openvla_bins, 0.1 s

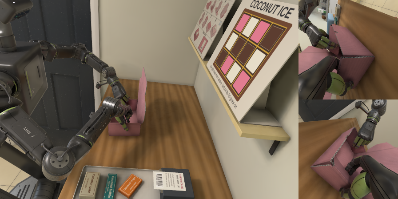R -116 126 1029, 33 78 54, -11 -54 84, 45, tips 15 15 125, 24 79 125, 6 72 125, -10 40 66, -21 39 60. L -135 35 1213, 55 68 49, -10 -53 84, 5, tips 13 -35 124, 23 -56 124, 6 -54 124, -11 -44 55, -22 -42 50. Base. Camera 706, 10 -85 -51

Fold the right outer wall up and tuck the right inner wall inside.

128 129 128 128 132 120 106 128 132 128 128 126 128 127 127 127 128 128 128 128 128 128 128 128 128 128 128 128 1 128 128 128 128 128 128 128 128 128 128 128 128 128 128 128 128 128 128
